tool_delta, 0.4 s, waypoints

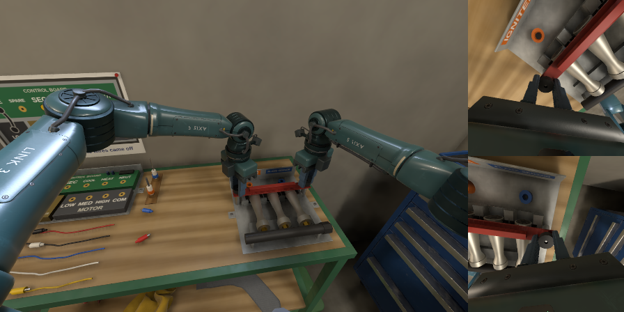R 232 426 454, -1 100 0, 86 1 51, 26. L 12 425 420, 1 100 -1, 58 -1 -81, 26. Base. Head 12 36. Camera 494, 0 58 81, 100 0 0

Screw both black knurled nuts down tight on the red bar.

R496499501501501614495 L496500501501497614495 B500500500 E499500
